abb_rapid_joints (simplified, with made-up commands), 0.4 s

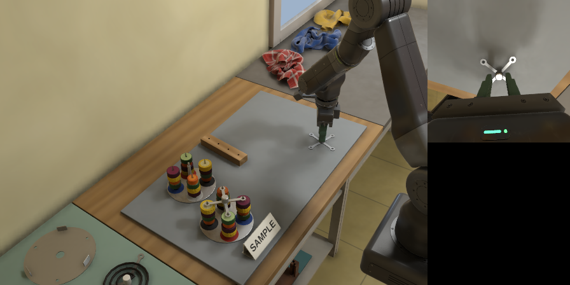R joints 23 45 94 0 41 -51, 465 -245 42, 0 0 -100, 46 -89 0, 30. Torso joints 449. Base. Camera -3 862 983, 50 -59 -63, -79 -60 -6
MoveAbsJ [23.4,45.3,93.9,0.4,40.6,-50.9], v10, fine, tool0;
g_MoveTo 29.8;
Set_torso [449.3];
Set_base [0.0,0.0,0.0];

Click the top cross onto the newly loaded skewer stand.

MoveAbsJ [23.5,47.2,94.2,0.4,38.4,-51.1], v50, fine, tool0;
